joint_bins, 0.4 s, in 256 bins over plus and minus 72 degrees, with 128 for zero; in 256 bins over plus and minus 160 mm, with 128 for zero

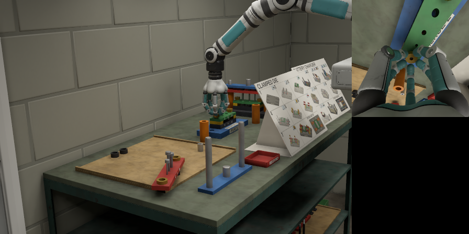R joints 5 66 63 0 50 -158, 740 -53 99, 1 0 -100, -90 44 -1, 24, tips 0 -21 146, 23 -8 147, 12 17 146, -10 15 144, -16 -5 144. Torso joints 863. Base. Camera -247 1588 544, 58 -78 -23, -81 -58 -4

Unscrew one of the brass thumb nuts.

128 128 127 128 129 197 49 128 125 127 132 127 128 130 130 128 127 130 128 125 127 128 128 128 128 128
